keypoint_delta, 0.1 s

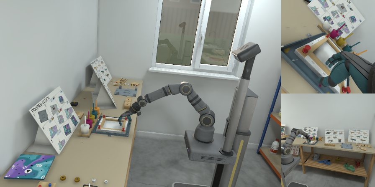R -45 778 1464, 0 100 0, -100 0 5, 42, tips 13 12 104, 18 67 105, 3 67 105. Base. Camera 1625, 3 34 94, 100 -9 0

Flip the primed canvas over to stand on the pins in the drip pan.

R500508500504501499495501499t500500500i500500500m500500500 B500500500
